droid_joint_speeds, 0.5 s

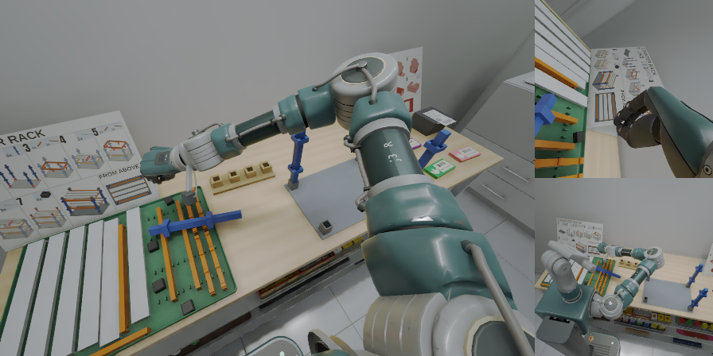R joints 102 32 -119 102 31 -18 46, 606 54 1028, 48 13 -87, 33 89 31, 0, tips 15 45 122, 24 52 126, 5 51 125, -10 42 60, -22 40 55. Torso joints 747. Base. Head -26 48. Camera 125 -38 1466, 60 -30 -75, -44 -90 0

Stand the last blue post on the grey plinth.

[-0.03, -0.19, 0.10, -0.16, 0.96, -0.82, 0.63, 1.00, 0.000, 0.000, 0.000, -0.001, -0.002, -0.001, 0.000, 0.000, 0.000, 0.000, 0.000, 0.000, 0.000, 0.000, 0.000, -0.001, 0.000, 0.000, 0.000, 0.00, 0.00]
